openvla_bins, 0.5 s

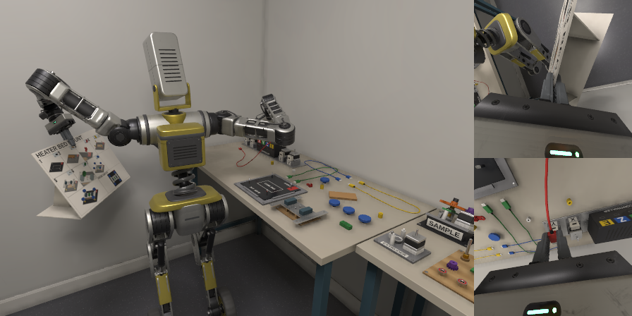R 213 -104 1541, 27 86 43, -48 -27 83, 15. L -723 -61 1272, 47 88 6, -86 44 26, 3. Base. Camera 573, 0 -95 -32

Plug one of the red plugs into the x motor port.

114 159 184 128 127 127 0 128 128 128 128 128 128 0 128 128 128
